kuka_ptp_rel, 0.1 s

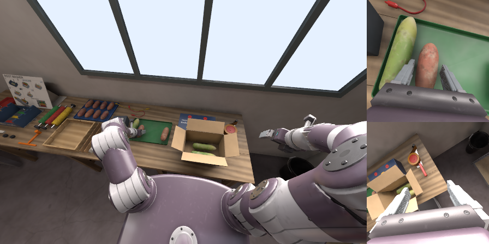R joints 41 -7 2 138 32 27 135, 331 -353 422, 45 -8 -89, -34 -94 -9, 94. L joints 38 63 48 46 107 22 41, 524 451 33, 60 1 -80, 3 -100 0, 66. Torso joints 837. Base. Head 8 53. Camera 15 11 906, 60 8 -80, 14 -99 0

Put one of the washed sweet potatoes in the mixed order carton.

R: PTP_REL {A1 -0.04, A2 0.02, A3 -0.01, A4 -0.02, A5 -0.05, A6 -0.01, A7 0.08}
L: PTP_REL {A1 -0.13, A2 0.34, A3 -0.37, A4 -0.05, A5 -0.19, A6 -0.11, A7 0.32}
L: GRIP(27.8)
